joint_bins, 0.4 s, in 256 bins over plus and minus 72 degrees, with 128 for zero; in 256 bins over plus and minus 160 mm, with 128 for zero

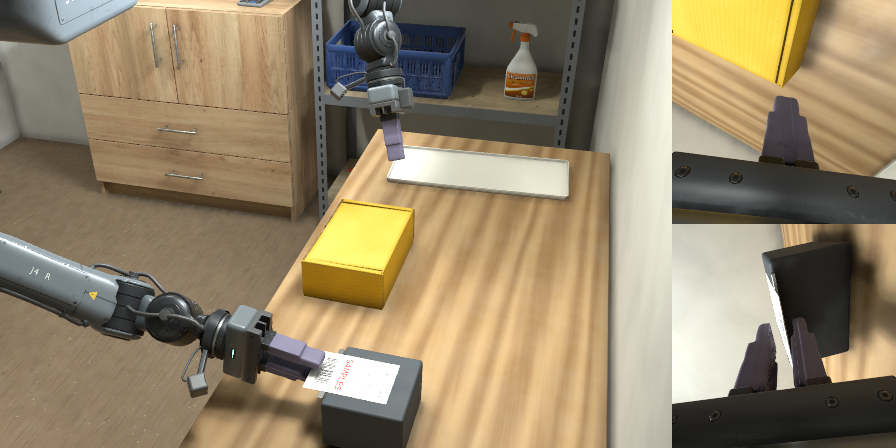R joints 4 40 -54 82 45 -6 -44, 534 -316 78, 98 -1 -17, -17 0 -99, 19. L joints 74 51 -99 98 -42 -7 134, 532 184 162, 27 -39 -88, 1 91 -41, 0. Torso joints 559. Base. Camera 809 -1057 784, -26 81 -52, 96 29 -2

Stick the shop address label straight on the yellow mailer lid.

128 128 128 128 128 128 128 3 128 128 128 128 128 128 128 0 128 128 128 128
